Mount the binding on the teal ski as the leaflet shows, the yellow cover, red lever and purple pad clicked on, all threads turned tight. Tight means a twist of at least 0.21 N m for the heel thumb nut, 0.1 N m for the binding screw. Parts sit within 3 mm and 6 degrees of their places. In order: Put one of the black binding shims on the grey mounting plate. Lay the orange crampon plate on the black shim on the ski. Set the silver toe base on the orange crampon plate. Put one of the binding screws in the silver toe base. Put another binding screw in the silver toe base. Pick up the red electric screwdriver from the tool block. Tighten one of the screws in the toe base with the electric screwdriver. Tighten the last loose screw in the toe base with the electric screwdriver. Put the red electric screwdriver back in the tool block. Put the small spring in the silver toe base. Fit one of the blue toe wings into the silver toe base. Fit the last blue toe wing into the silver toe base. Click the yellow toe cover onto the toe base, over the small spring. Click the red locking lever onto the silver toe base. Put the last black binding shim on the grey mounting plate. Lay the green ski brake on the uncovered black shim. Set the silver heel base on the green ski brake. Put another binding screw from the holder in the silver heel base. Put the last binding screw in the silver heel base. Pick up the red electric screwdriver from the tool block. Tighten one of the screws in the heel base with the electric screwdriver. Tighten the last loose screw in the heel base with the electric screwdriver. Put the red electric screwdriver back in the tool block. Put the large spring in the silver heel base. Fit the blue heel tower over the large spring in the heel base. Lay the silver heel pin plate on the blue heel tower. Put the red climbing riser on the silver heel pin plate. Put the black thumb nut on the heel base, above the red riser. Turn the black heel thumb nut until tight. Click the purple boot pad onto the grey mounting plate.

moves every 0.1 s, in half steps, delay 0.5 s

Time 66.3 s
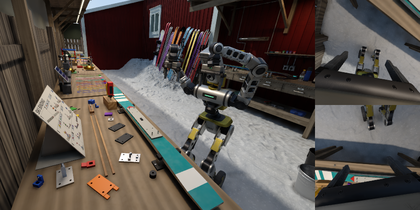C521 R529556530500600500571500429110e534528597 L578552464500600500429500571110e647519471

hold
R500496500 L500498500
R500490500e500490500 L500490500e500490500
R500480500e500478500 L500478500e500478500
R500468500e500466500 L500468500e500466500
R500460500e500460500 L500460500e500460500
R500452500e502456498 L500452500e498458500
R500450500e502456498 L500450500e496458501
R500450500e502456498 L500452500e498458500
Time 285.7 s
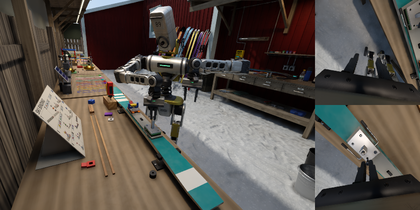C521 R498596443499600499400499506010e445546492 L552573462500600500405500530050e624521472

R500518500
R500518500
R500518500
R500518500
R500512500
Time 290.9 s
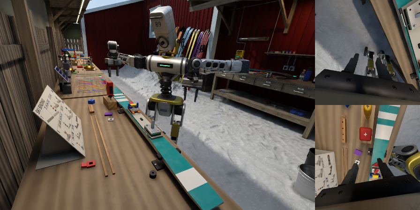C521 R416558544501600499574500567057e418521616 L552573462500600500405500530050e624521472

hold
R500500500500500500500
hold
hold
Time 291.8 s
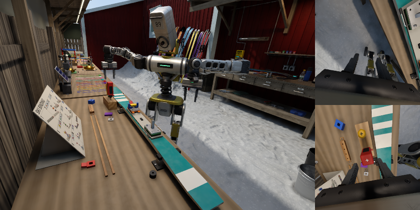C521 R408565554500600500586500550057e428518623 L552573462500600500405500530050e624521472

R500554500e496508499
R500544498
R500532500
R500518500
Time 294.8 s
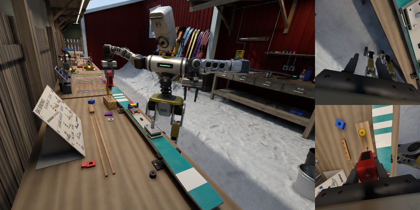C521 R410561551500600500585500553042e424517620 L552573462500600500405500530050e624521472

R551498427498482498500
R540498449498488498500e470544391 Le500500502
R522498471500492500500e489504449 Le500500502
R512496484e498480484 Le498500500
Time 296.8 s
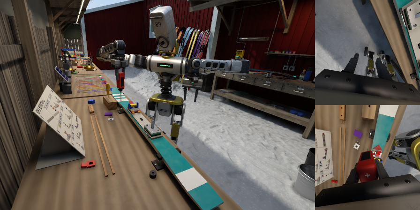C521 R439556510500600500562500578042e394521564 L552573462500600500405500530050e624521472

R581500391498470498500
R581500391500470498500
R581500391500472498500
R580500389498472500500e584488398
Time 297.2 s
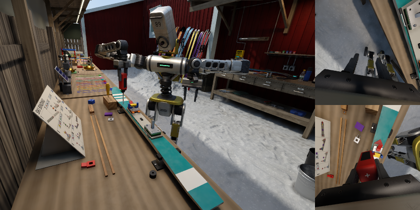C521 R447556499500600500554500584042e396514553 L552573462500600500405500530050e624521472

R580500389498472500500e591494408
R579500391498474500500e598504415
R574500398498478498500e598508429
R563500413498482498500e592508444
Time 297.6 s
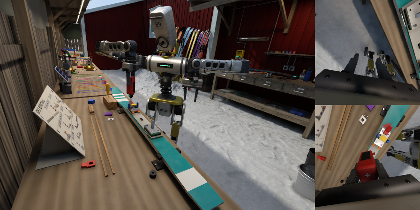C521 R464556475501600501534499594042e407508525 L552573462500600500405500530050e624521472

R548500433498486498500e574508460
R531498458498490500500
R515498476
hold
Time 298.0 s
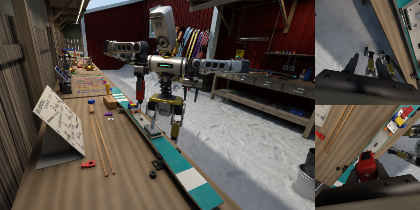C521 R483557449501600500513500599042e431508500 L552573462500600500405500530050e624521472

hold
hold
hold
hold
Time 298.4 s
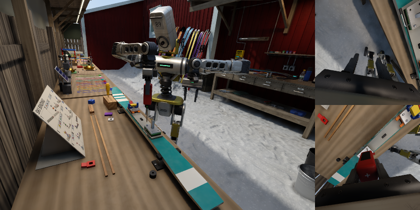C521 R490557439501600500506500600042e442509495 L552573462500600500405500530050e624521472

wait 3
R498504502502500500500
R498512502
R500516500
R500514500
R500512500
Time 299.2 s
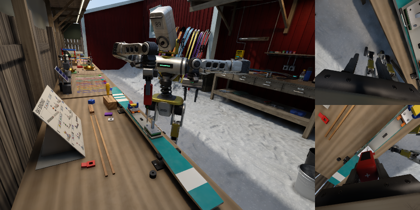C521 R490557439501600499506500600042e443509494 L552573462500600500405500530050e624521472

R500512500
R500514500
R500520500
hold
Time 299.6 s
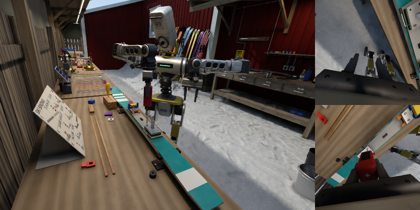C521 R490561439501600500506500600042e443510494 L552573462500600500405500530050e624521472

hold
R498522500
hold
hold
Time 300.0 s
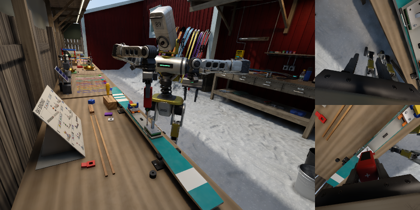C521 R490561439501600500506500600042e443511494 L552573463500600500405500530050e624521472

hold
hold
hold
R500522498
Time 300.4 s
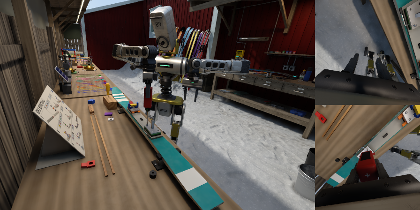C521 R490561439501600500506500600042e443511494 L552573463500600500405500530050e624521472

hold
hold
hold
hold
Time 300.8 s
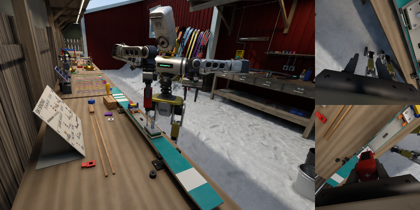C521 R490562439501600500506500600042e443511494 L552573463500600500405500530050e624521472

R498520500
R498520500
hold
R498520498
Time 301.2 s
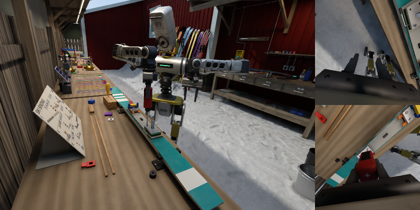C521 R490562439501600500506500600042e443511494 L552573463500600500405500530050e624521472

hold
R498520500
hold
R500520498
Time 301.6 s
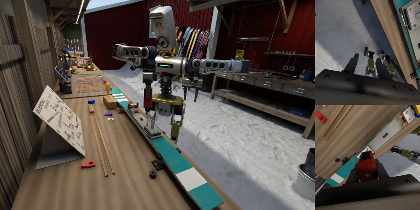C521 R490562439501600500506500600042e443511494 L552573463500600500405500530050e624521472

R498520498
hold
R498520500
hold
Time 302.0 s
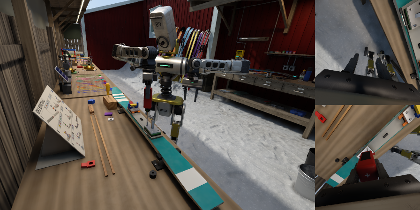C521 R490562439501600500506500600042e443511494 L552573463500600500405500530050e624521472

hold
hold
hold
hold
